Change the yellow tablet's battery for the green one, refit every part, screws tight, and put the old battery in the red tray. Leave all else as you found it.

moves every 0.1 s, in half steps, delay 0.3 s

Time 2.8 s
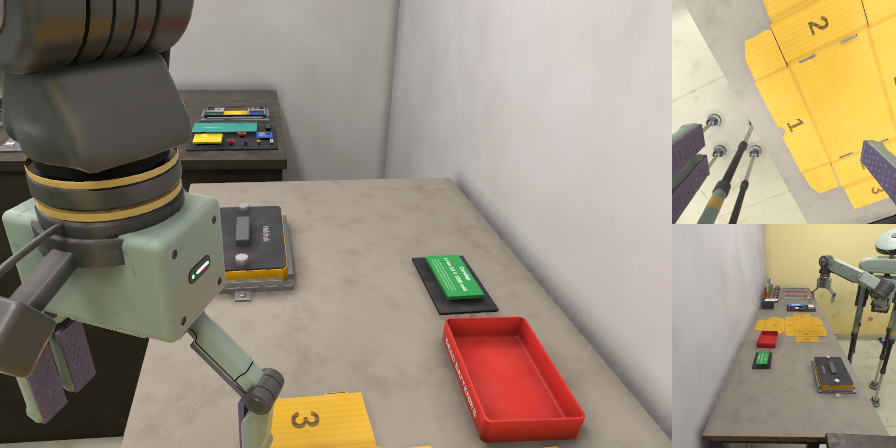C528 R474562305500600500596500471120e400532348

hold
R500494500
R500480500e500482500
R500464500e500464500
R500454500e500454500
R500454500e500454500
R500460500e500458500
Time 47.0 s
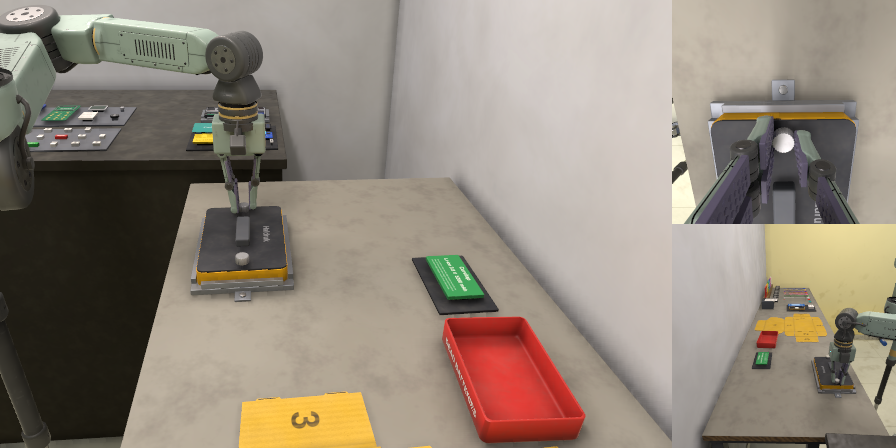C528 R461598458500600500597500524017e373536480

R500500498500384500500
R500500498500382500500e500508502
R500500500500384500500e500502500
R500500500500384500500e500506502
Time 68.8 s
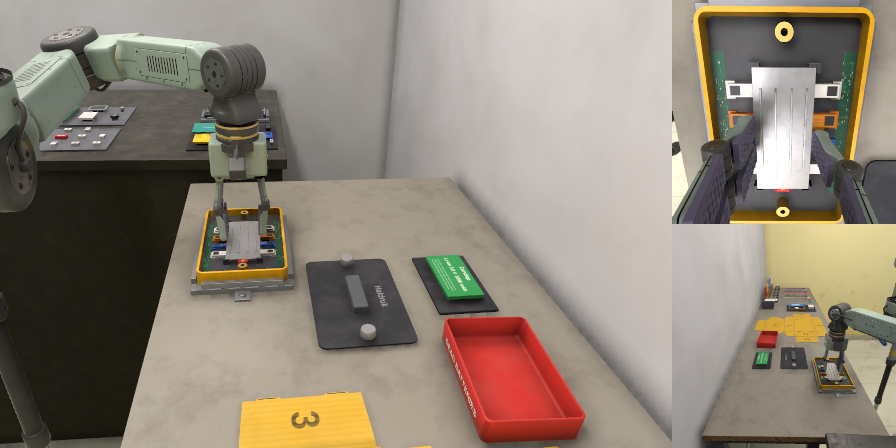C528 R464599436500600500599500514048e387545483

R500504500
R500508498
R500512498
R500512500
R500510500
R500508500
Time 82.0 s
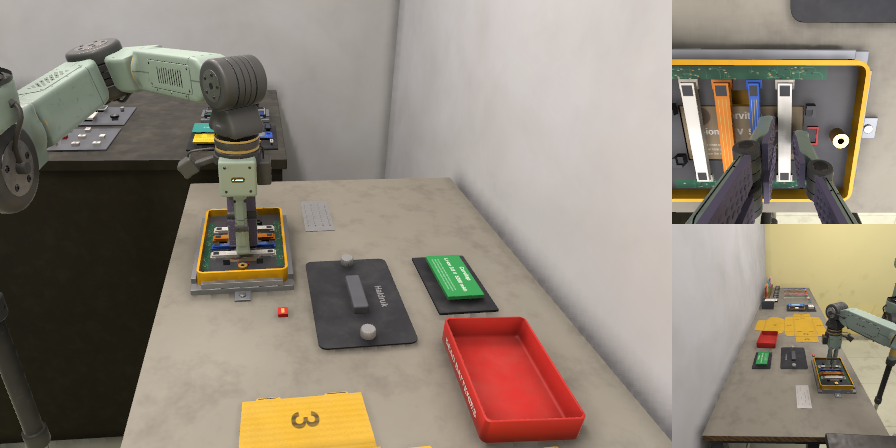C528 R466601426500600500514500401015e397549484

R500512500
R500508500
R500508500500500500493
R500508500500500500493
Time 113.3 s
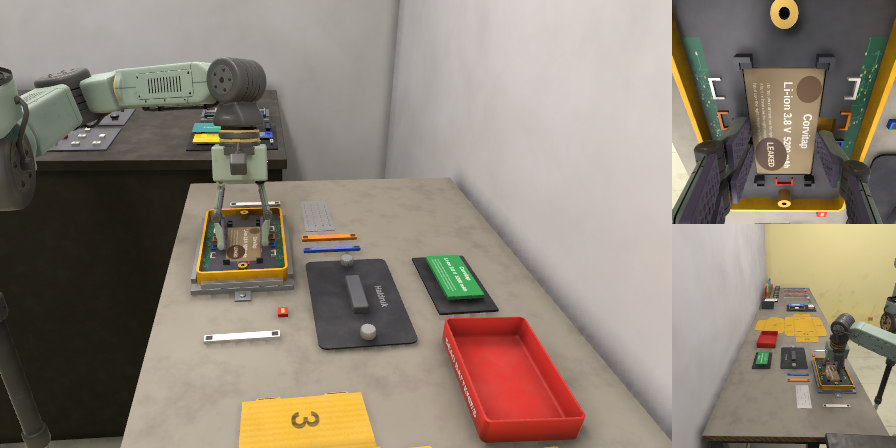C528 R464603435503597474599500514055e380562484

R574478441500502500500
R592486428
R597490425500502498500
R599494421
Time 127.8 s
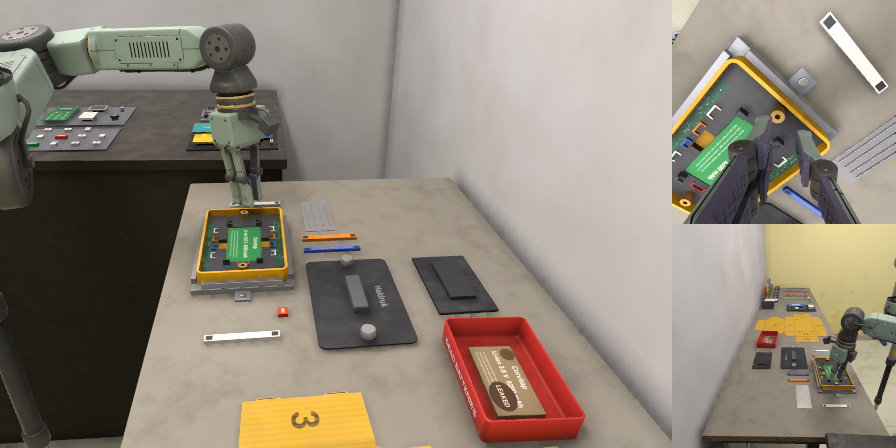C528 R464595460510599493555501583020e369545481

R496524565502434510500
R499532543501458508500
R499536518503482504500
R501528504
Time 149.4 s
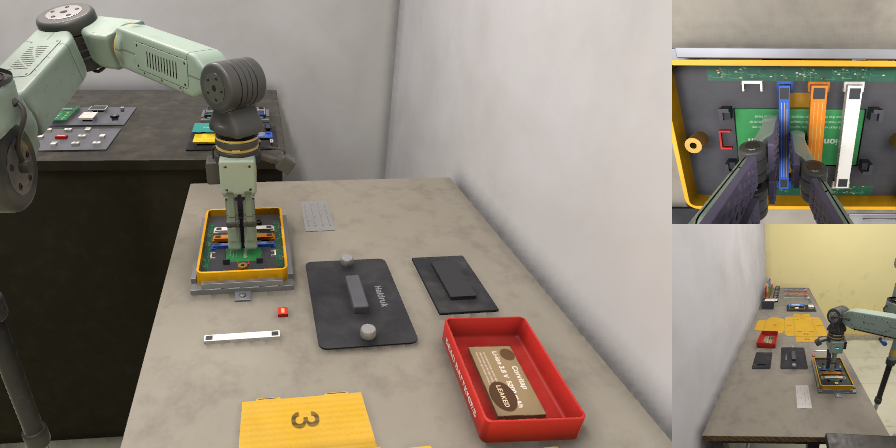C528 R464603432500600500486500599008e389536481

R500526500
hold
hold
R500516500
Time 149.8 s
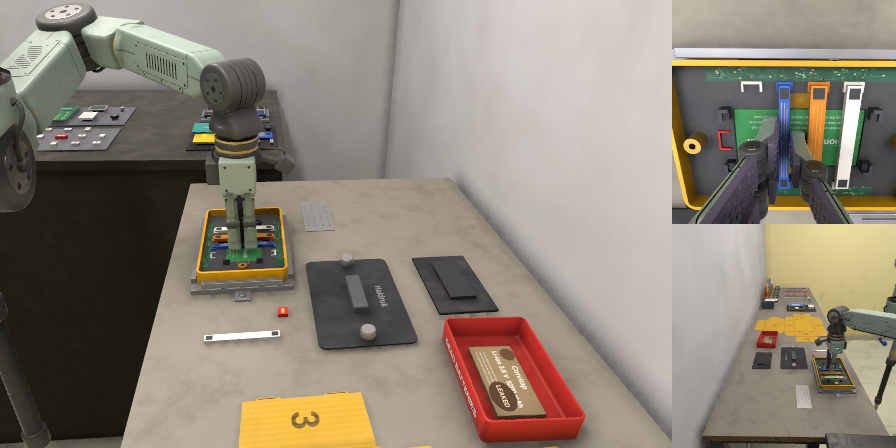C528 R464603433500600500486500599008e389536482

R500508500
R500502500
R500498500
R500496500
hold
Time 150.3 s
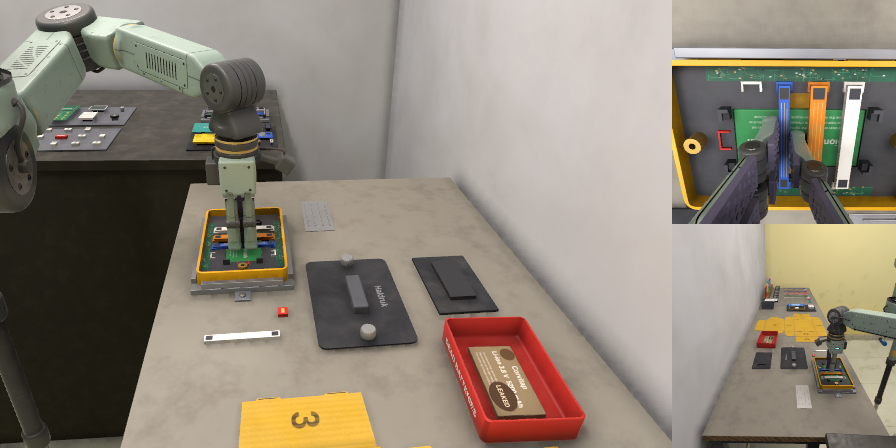C528 R464603433500600500486500599008e389536481

hold
R500498500500500500510
R500500500500500500504
hold
hold
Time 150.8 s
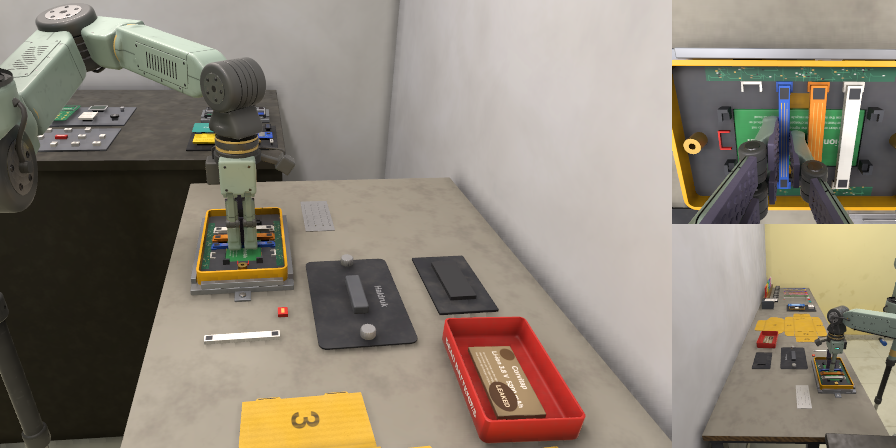C528 R464603433500600500486500599008e388536481

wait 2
R500488500
R502476498500504500508
R502470489500518500500
R503470479500538500500
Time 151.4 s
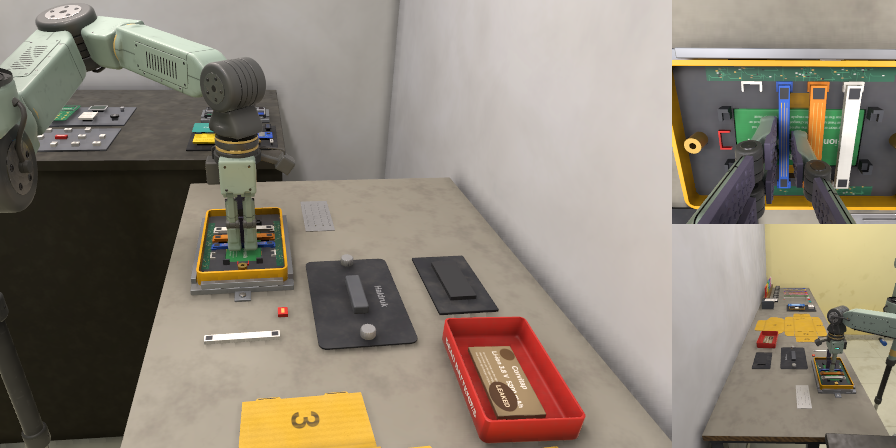C528 R464603433500600500486500599012e388536481

R504478465500564500500
R506490452500584500500
R507498446500596500500
R509500446500596500500
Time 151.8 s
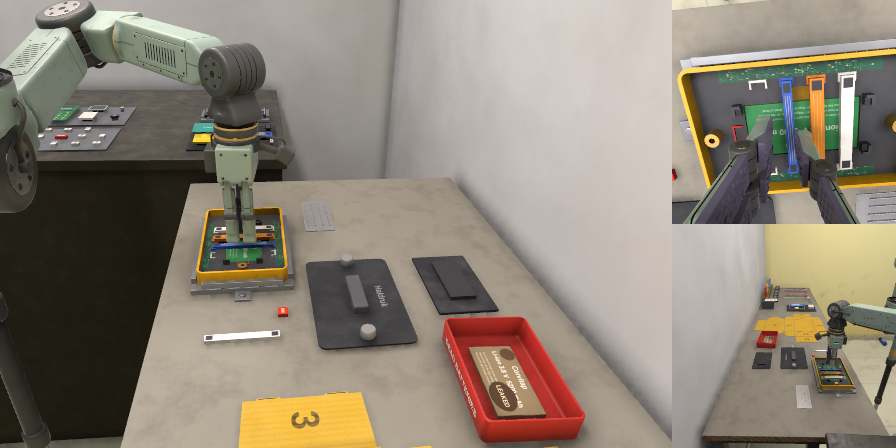C528 R465597430500600500500500600020e390534481

R509502446500598500500
R509504446500598500500
R508504448500596500500
R507506444500598500500
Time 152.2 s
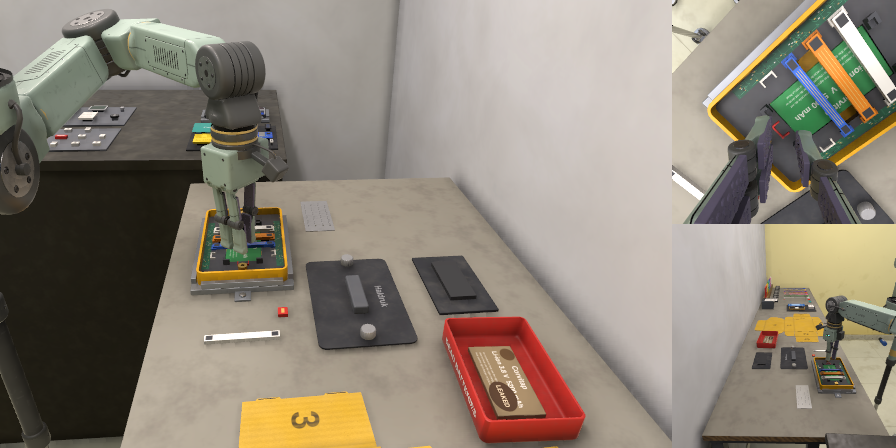C528 R466595419500600500562500578020e401538482

R507508446500598500500
R507508446500598500500
R508508448500596500500
R508510448500596500500e565530477
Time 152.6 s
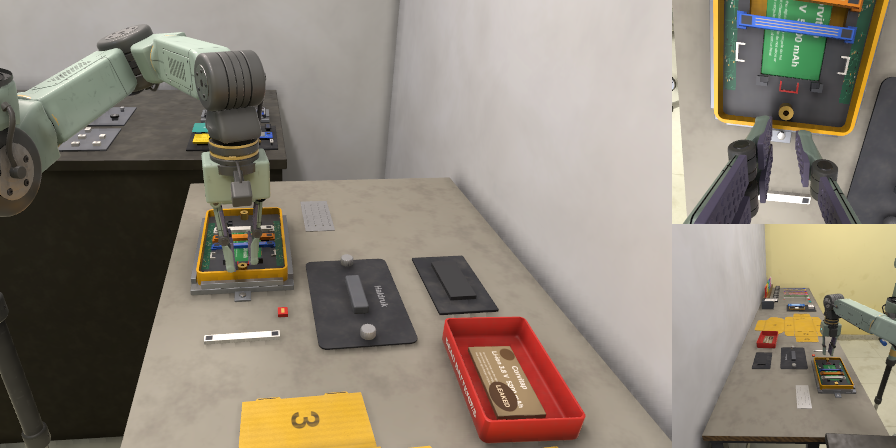C528 R468596408500600500599500517020e415544480

R509514446500598500500e568536473
R509516446500596500500e564532471
R508516450500590500500
R505518457500580500500e542500473
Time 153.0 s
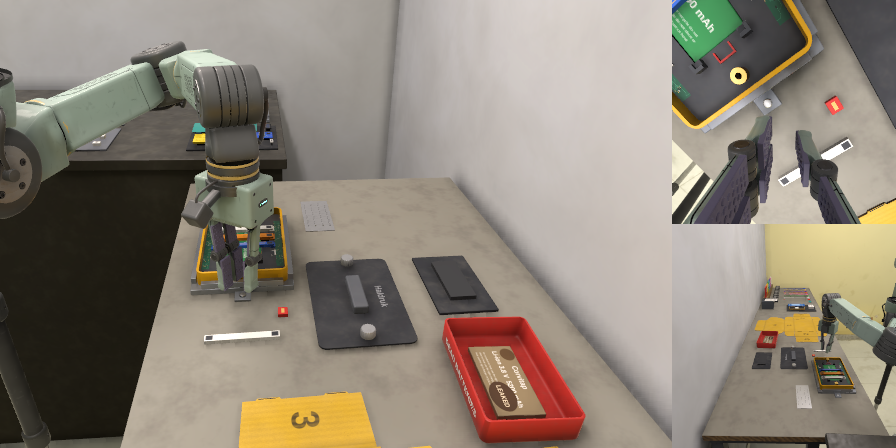C528 R470598396500600500584500447020e429549476

R505520467500560500500e525478482
R502518477500540500500e516482487
R500514490498520500500
R500510498
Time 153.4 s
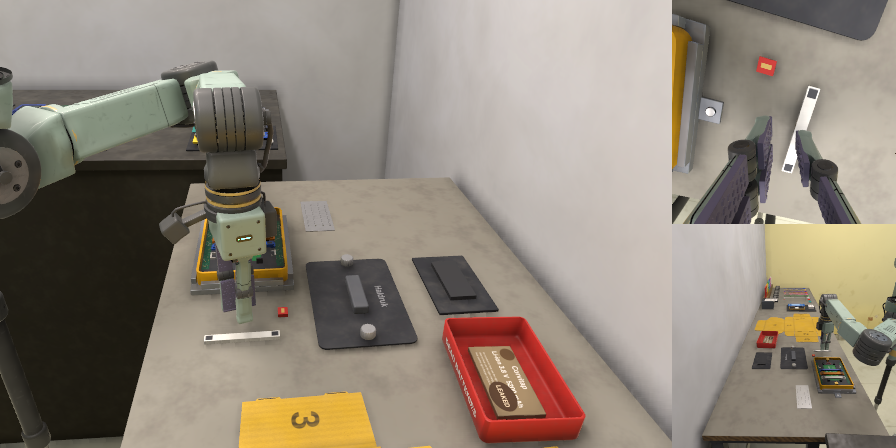C528 R472602385500600500533500406020e442554470

hold
R500502500500500500500
hold
hold
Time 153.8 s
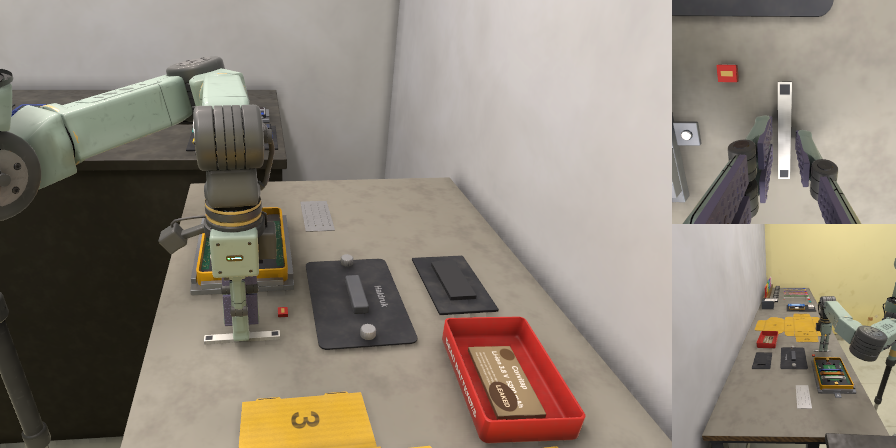C528 R472605382500600500514500401020e444552468

hold
R500504500
R502508498
R500512498
R500512500
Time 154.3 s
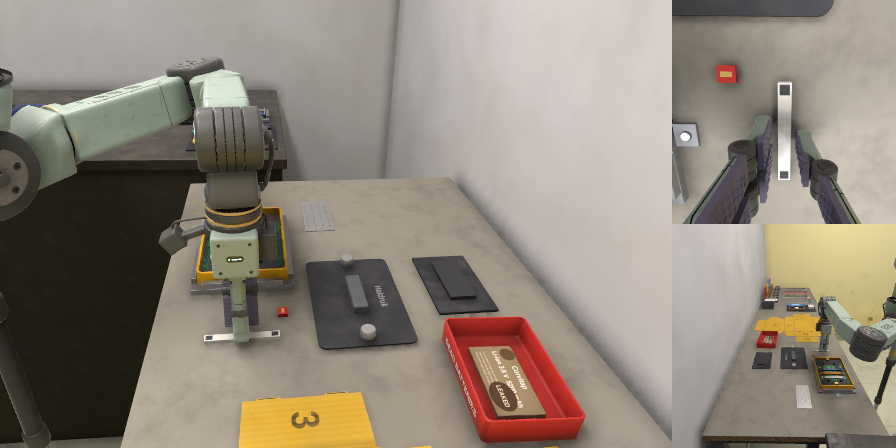C528 R472605382500600500514500401020e444552468

hold
R500502500
R500502500500500500480
hold
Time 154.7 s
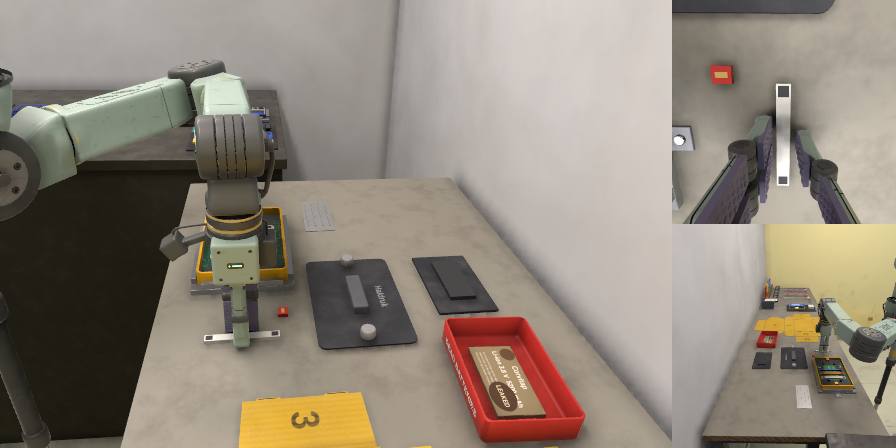C528 R472607382500600500514500401020e444553468

hold
hold
hold
hold
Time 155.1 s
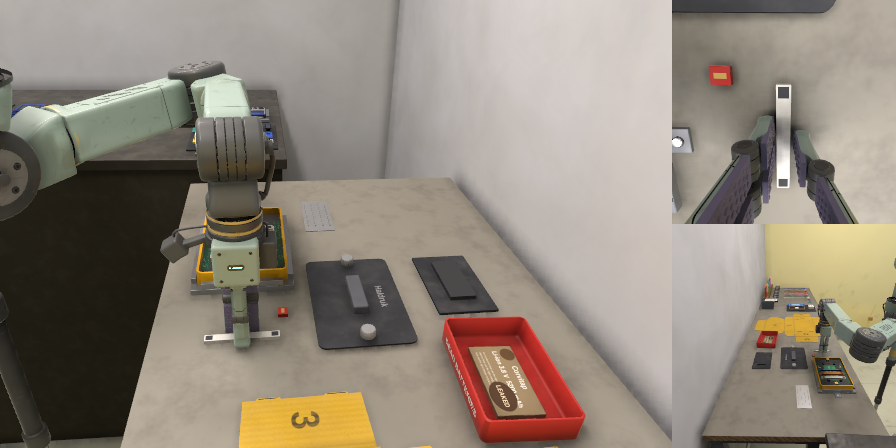C528 R472608382500600500514500401013e444554468

hold
hold
hold
hold
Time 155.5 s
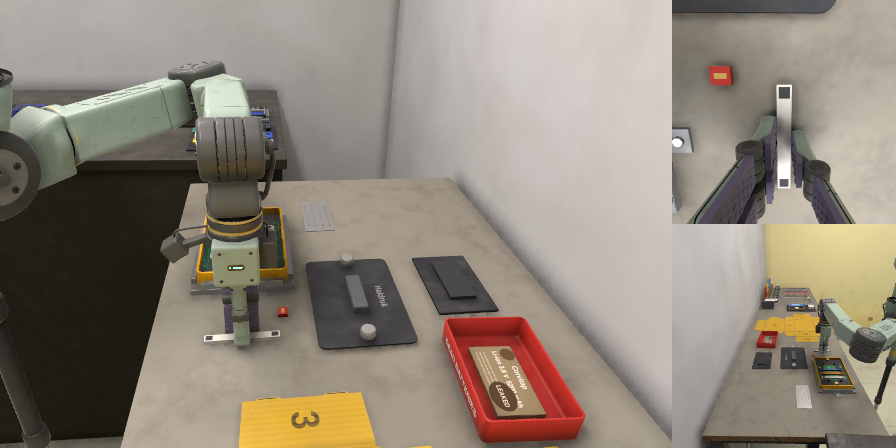C528 R472608382500600500514500401011e444554468

R501488504
R498474511
R494464539
R489464569
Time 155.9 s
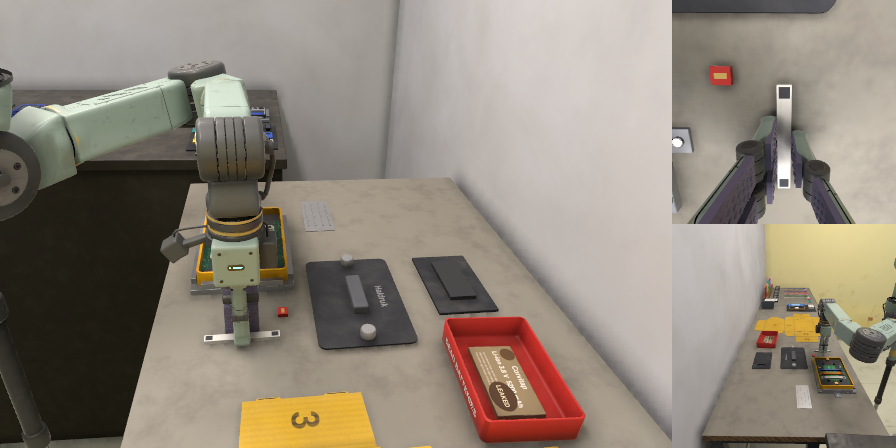C528 R472608382500600500514500401011e444554468

R485466596
R484472604e384478549
R485478610e379472540
R483484610e383492531
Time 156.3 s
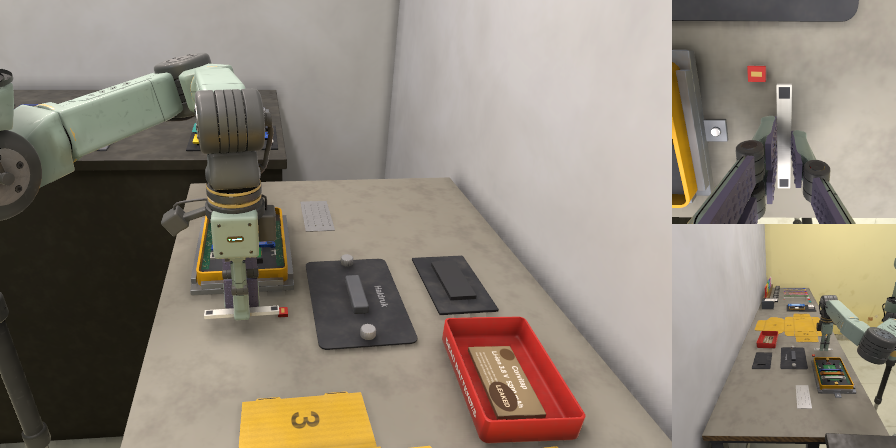C528 R471601391500600500514500401011e435552473

R484494604e390486520
R487506583e411482511
R492518552
R498526523
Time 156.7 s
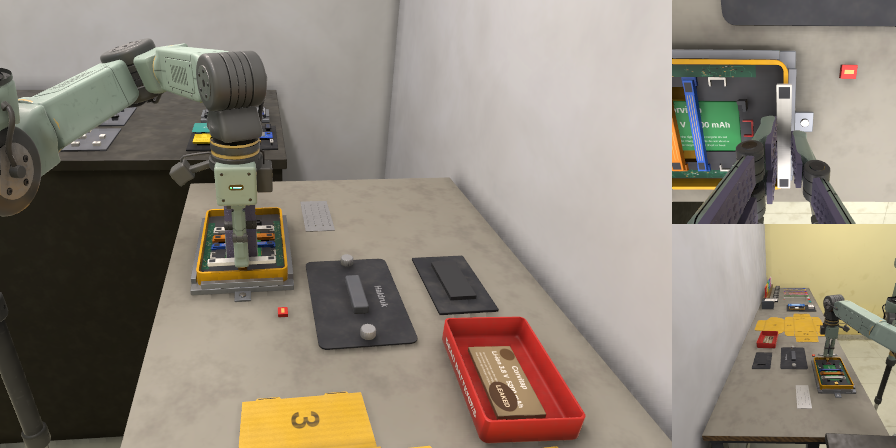C528 R467596414500600499514499401011e410549482

R501522506
R500514500
hold
hold
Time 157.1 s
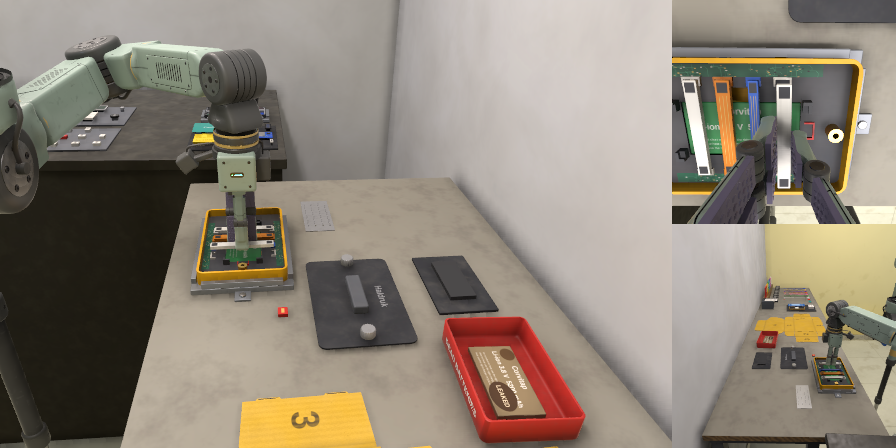C528 R465599426500600500514500401011e397549484

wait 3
R500502500
R500504502
R500506502
R500508500
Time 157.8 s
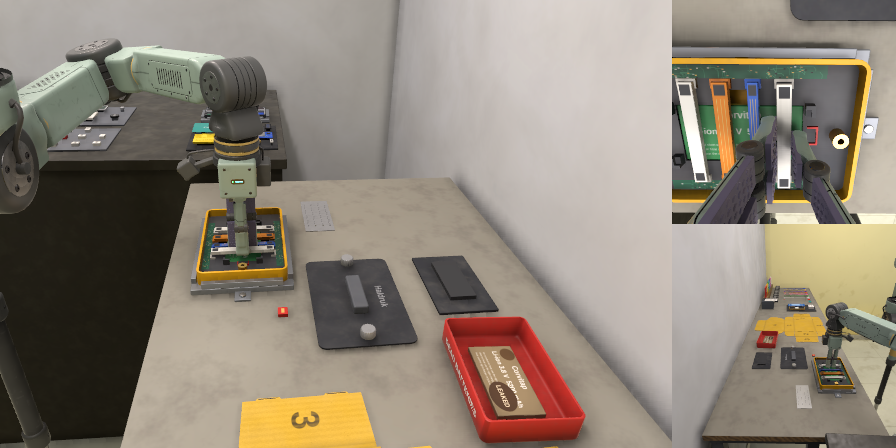C528 R465601426500600500514500401011e397549484

R500510500
R500512500
R500514500
R500520500
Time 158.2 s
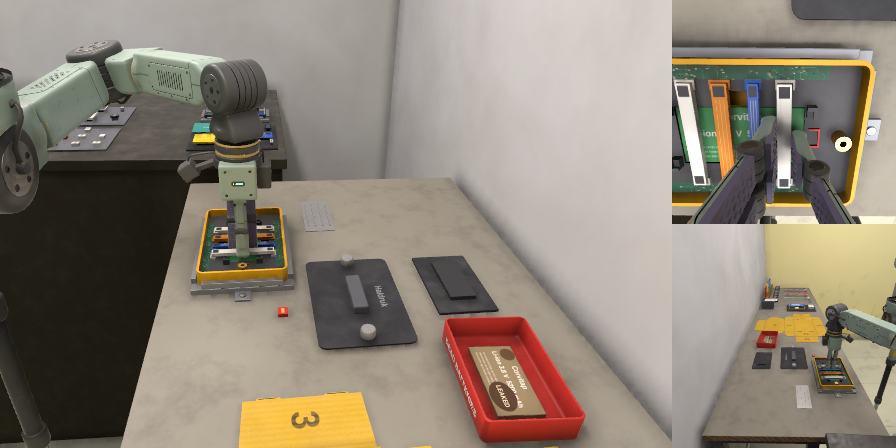C528 R465602426500600500514500401011e397550484

R500524500
R500526500
R500526500
R500524500
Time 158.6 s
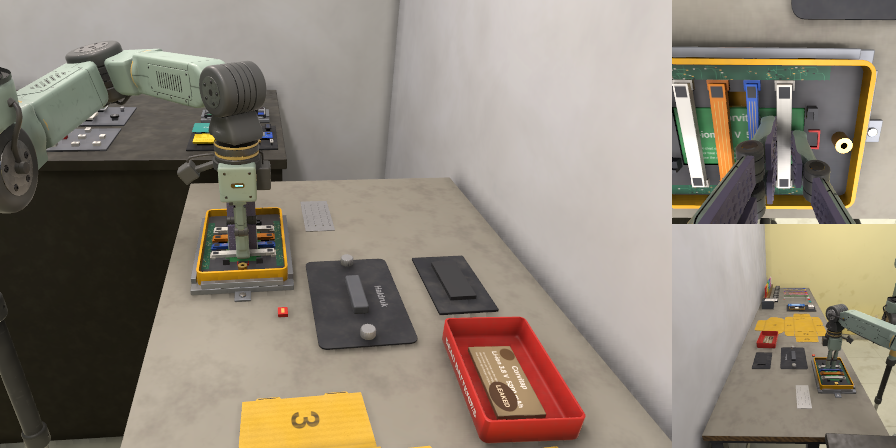C528 R465603426500600500514500401011e397551484

R500516500
R500508500
R500502500
R500498500
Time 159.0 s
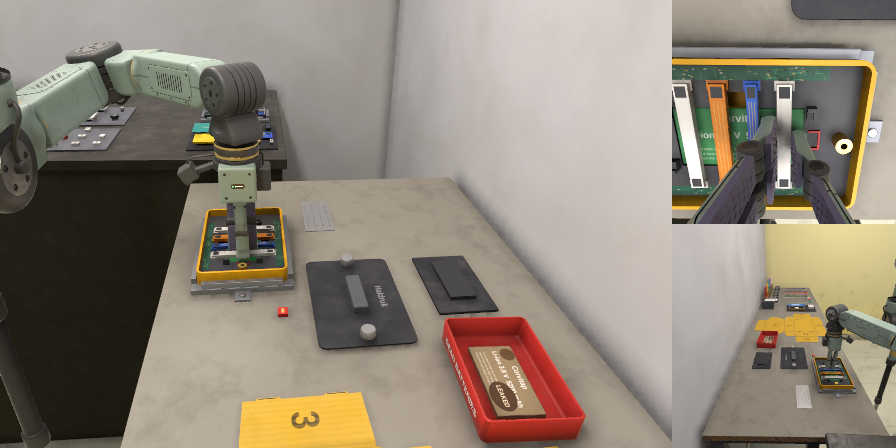C528 R465603426500600500514500401011e397551484

R500496500
hold
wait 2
R500498500500500500510
R500500500500500500504
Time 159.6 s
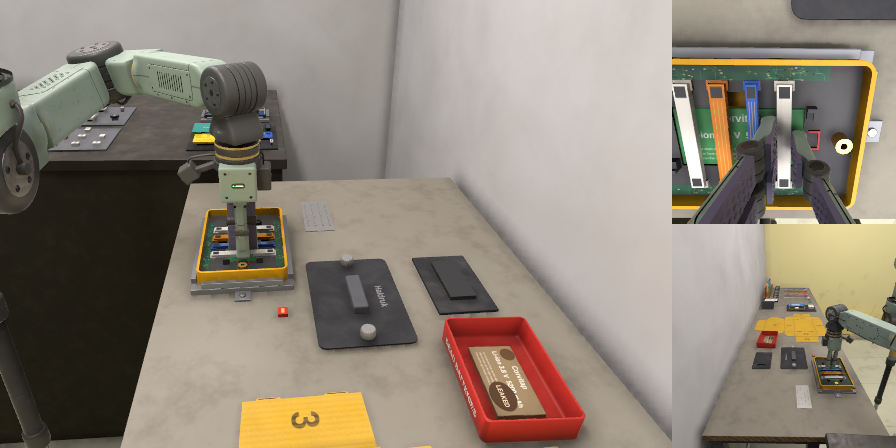C528 R465603426500600500514500401011e397550484

hold
hold
hold
hold
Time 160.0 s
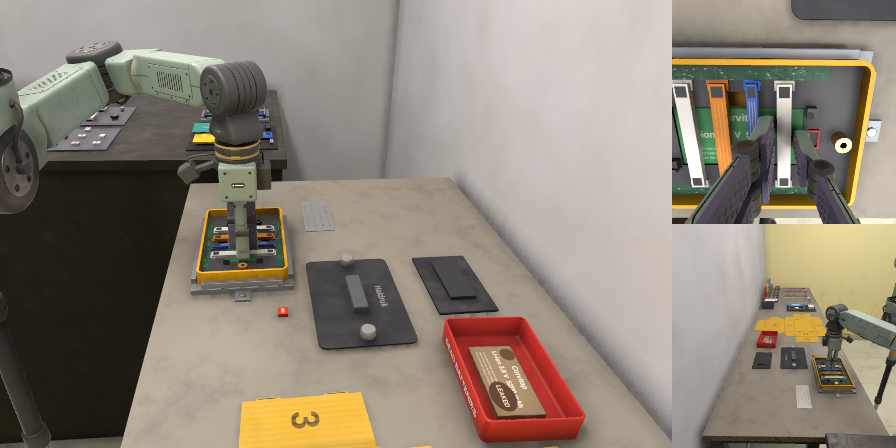C528 R465603426500600500514500401016e397550484

hold
R500488500
R502474498500498500507
R508466487500484500500
R516466473500464500500
R525476455500438500500
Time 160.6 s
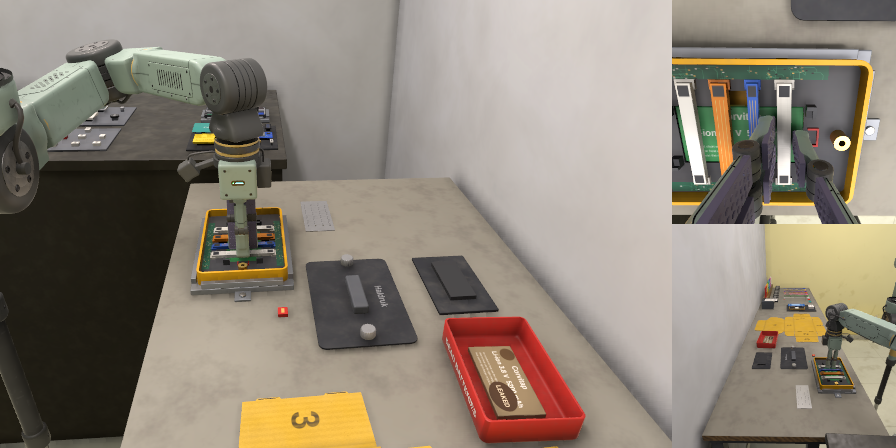C528 R466601426500600500515500401015e397550484

R533490442500420500500
R538500435500410500500
R538506435500410500500
R538512433500408500500
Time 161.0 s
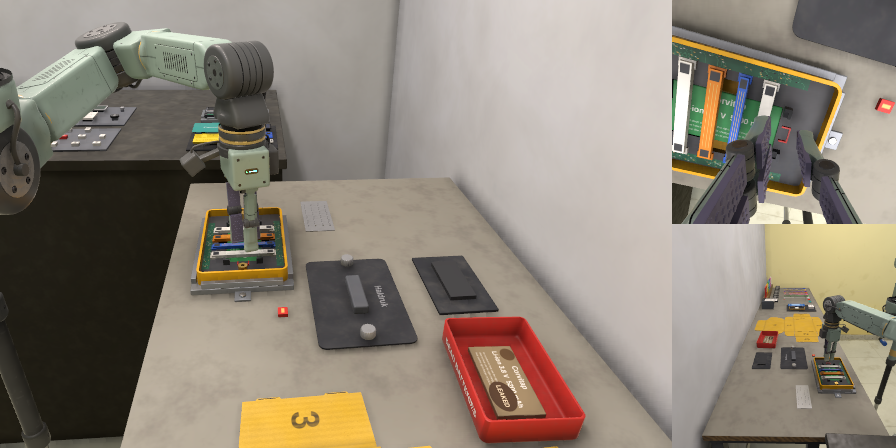C528 R470595419500600500547500412022e403543482

R538516435500410498500
R535520440498416498500e568500473
R533524444498420498500e567514475
R523528458500440498500
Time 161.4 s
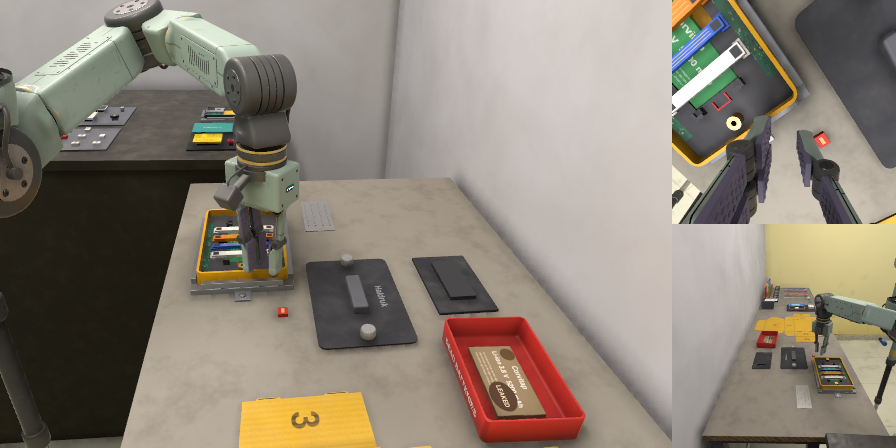C528 R478597405499600501592501460022e420532476

R514526475500464498500
R506520489498482498500
R502514498500494500500
hold
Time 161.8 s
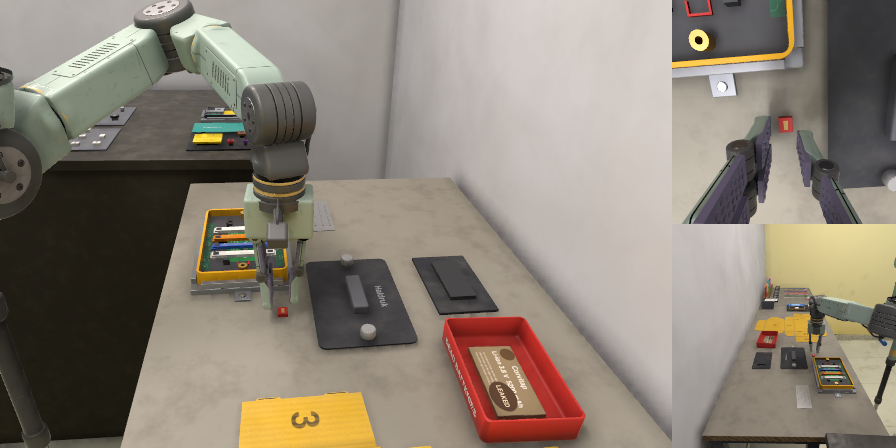C528 R484602394500600501600500509022e434531469

R500502500
hold
hold
R500506500500502500500
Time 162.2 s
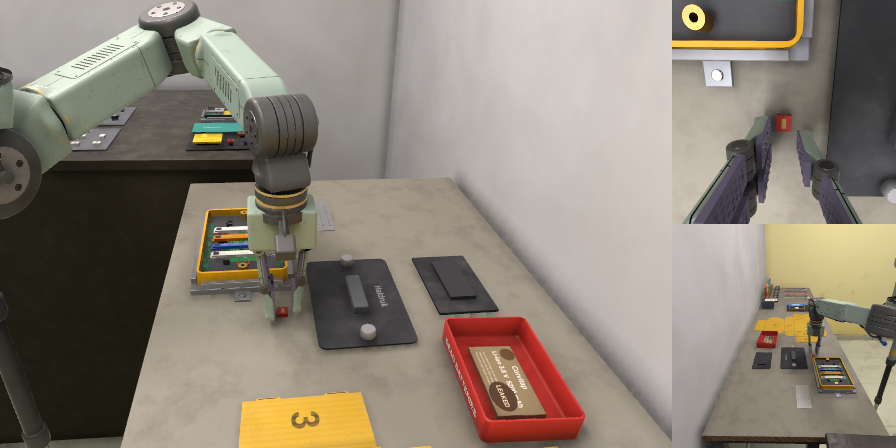C528 R484604393500600500599500514022e436532468

R500512498
R500514498500502500500
R500512500
R500508502
R500504500
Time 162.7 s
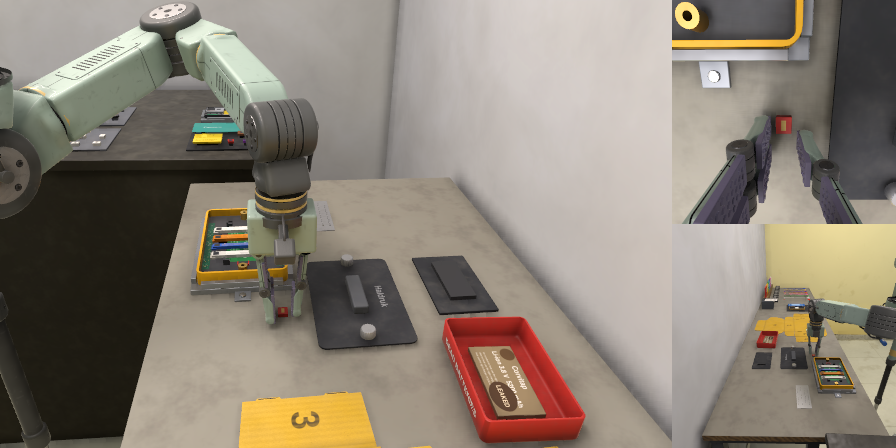C528 R484606393500600500599500513022e436532468

R500502500
hold
R500500500500500500485
hold
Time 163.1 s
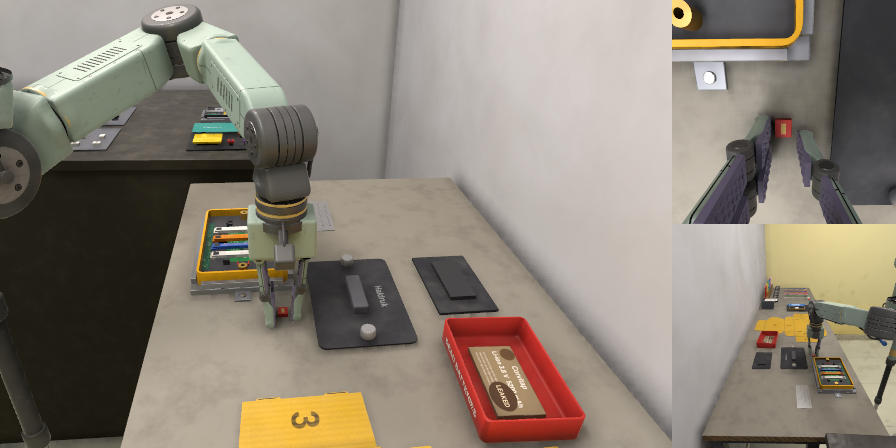C528 R484608393500600500599500513022e436533469

hold
hold
hold
hold
hold
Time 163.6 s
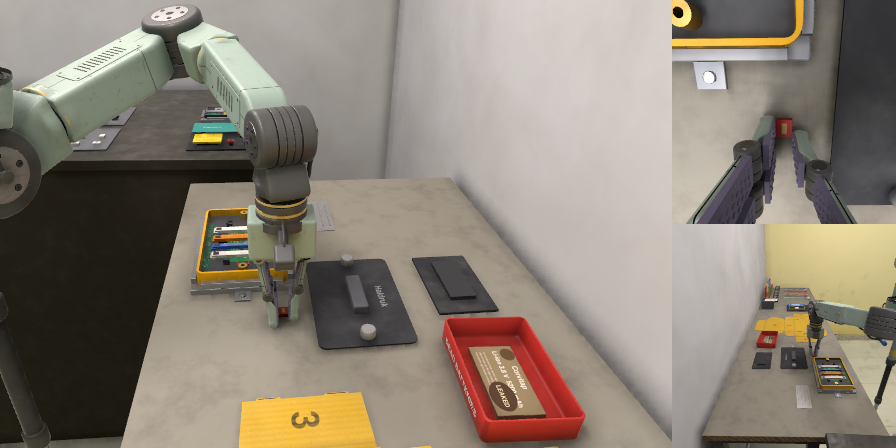C528 R484608393500600500599500513014e436533469

hold
hold
hold
R498488502
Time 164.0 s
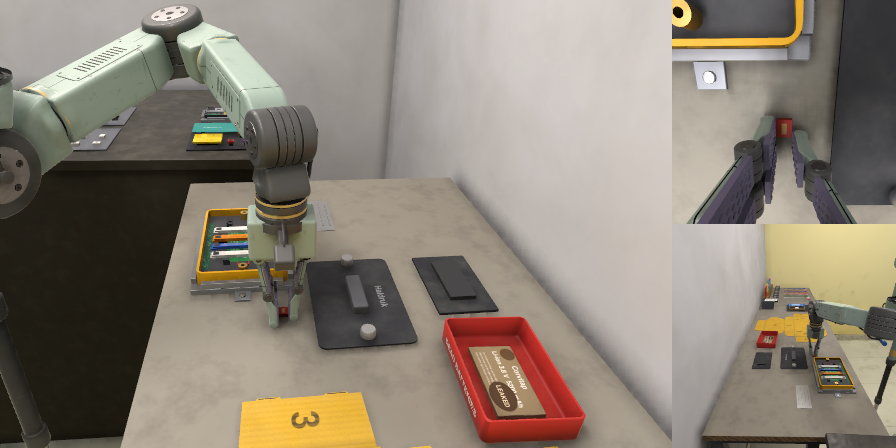C528 R484608393500600500599500513013e436533469

R495474507
R482460525
R467452546
R452454569498498500500
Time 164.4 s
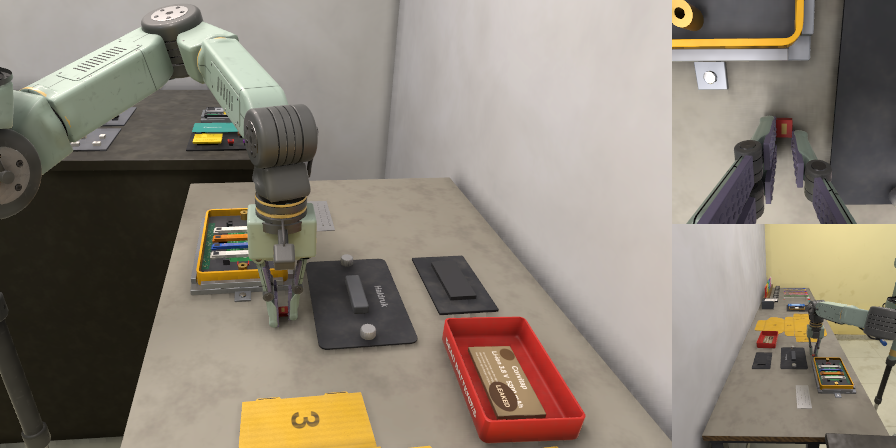C528 R484607393500600500599500513013e436533469

R442464580
R440482581
R450500569
R467514548502498502500
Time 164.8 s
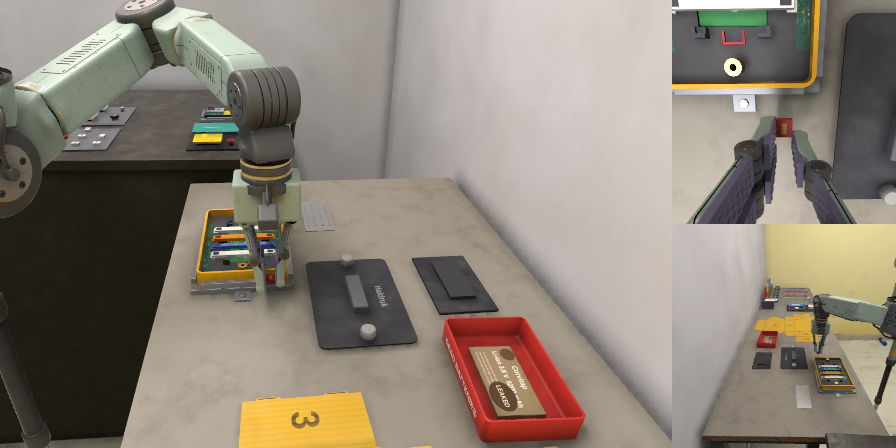C528 R478597402501600500599499513013e423530474

R484522525
R493522509
R498514502
hold
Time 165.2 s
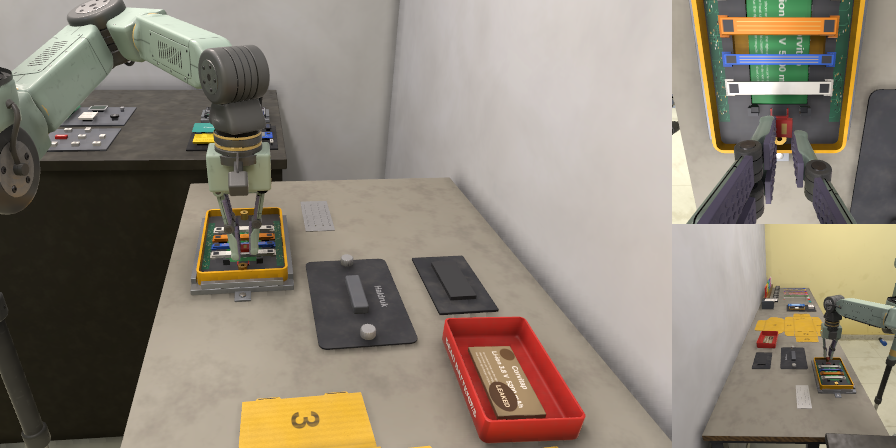C528 R467596417500600500599500514013e402533480

hold
hold
hold
hold
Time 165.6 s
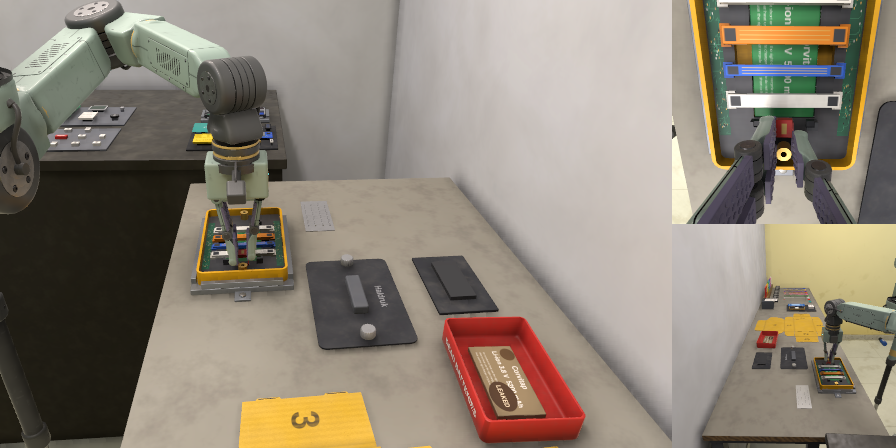C528 R467599418500600500599500515013e402534481

R500500500500502500500
R500502500500504500500
R500504500
R498508500500502500500
R500508500
R500508500500498500500
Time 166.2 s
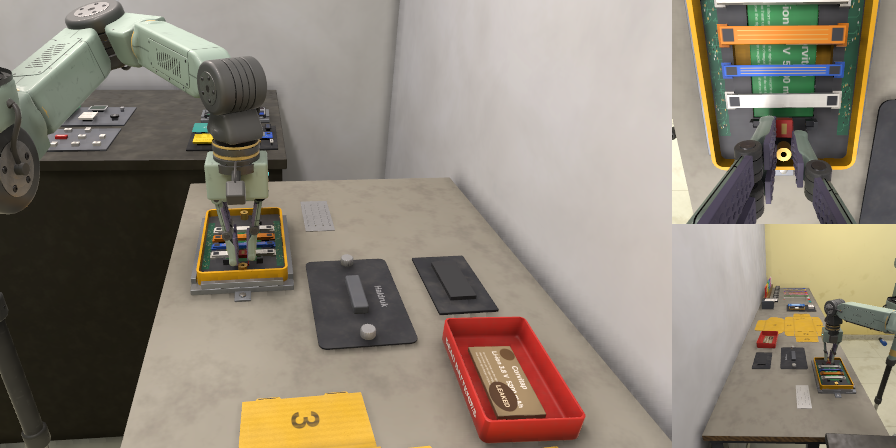C528 R467600418500600500599500513013e402534481

R500508500
R500510500
hold
hold
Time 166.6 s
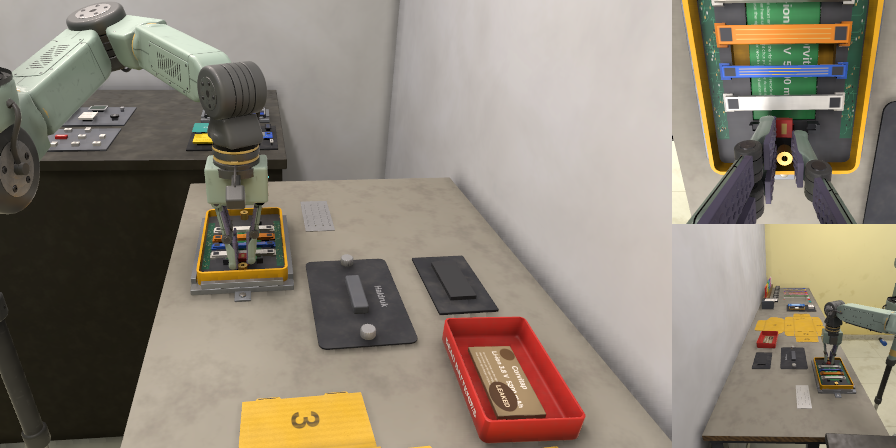C528 R467601418500600500599500513013e402535481

hold
R500502500500500500510
R500502500500500500503
R500498500
R500490500
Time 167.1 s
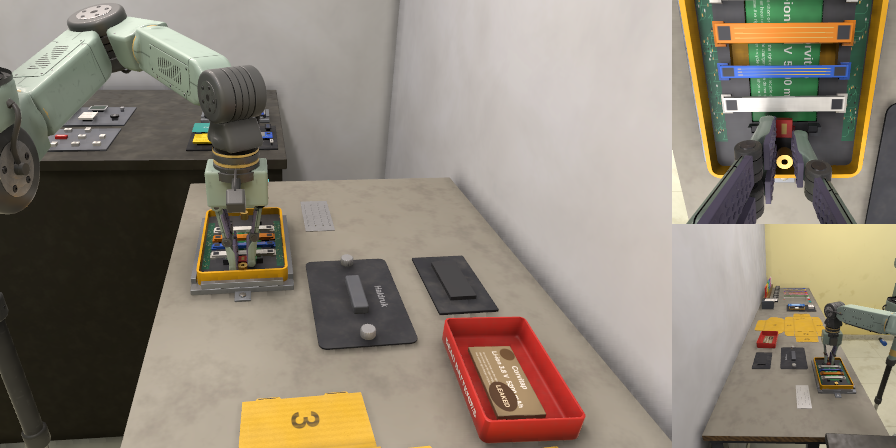C528 R467602418500600500599500513013e402535481

R500486500
R500488500
R501490508504498501491
R503494520512498502500
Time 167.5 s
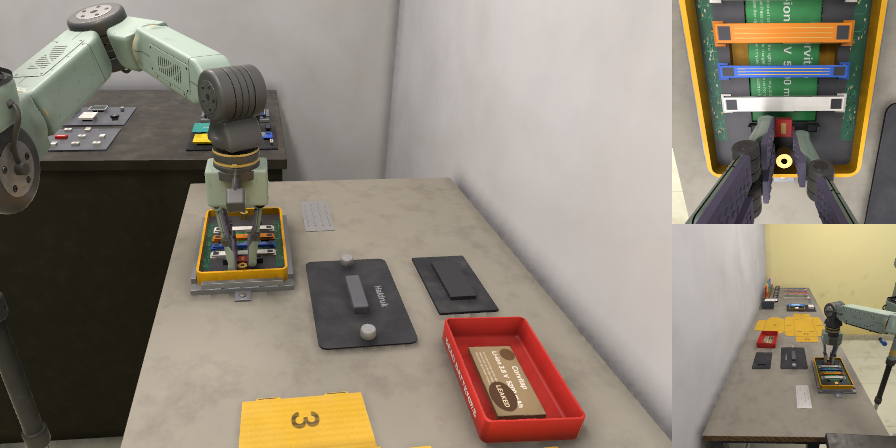C528 R467602418500600500599500513016e402535481

R503498530516500501500
R503502534519500503500
R502504526516498501500
R502506512
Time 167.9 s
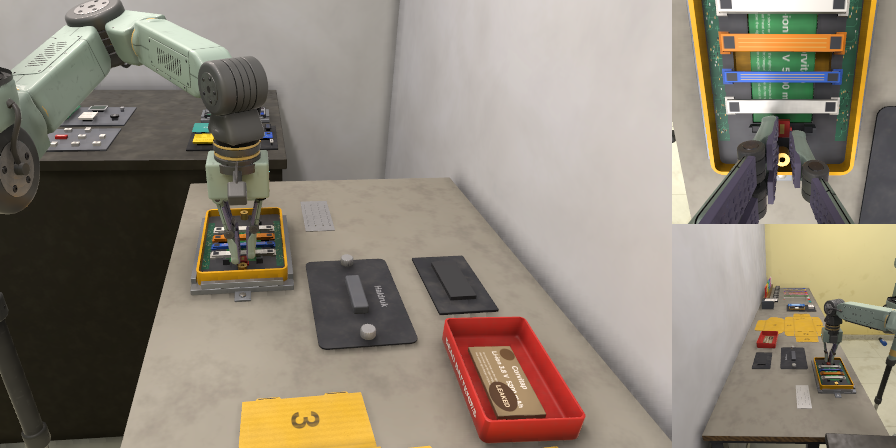C528 R467599420499600504599500514006e402532480

R500508502
R500508500
R500508500
R500510500
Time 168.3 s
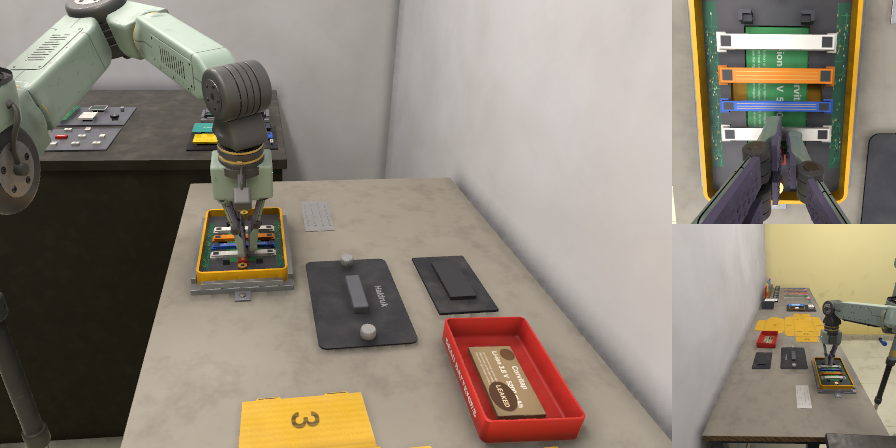C528 R467600425498599515599500515004e404529479

R500514500
R500516500500500502500
R500520500
R500524500
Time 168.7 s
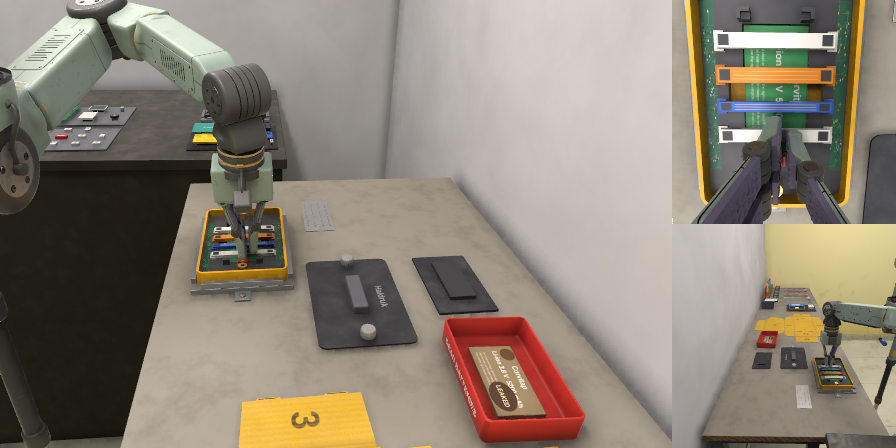C528 R467601425499599515599499515004e404529479

R500520502
R500510502
R500502502
R498492500
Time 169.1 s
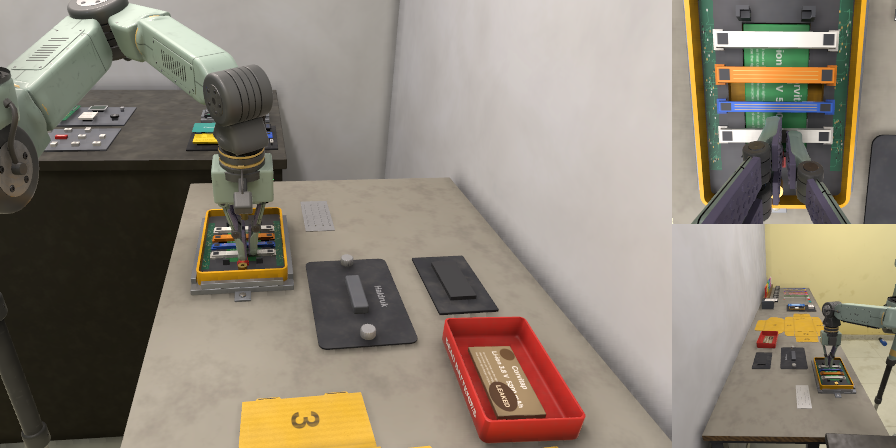C528 R467602425498599514599500515003e405530479

R498490500
R500492500
hold
hold
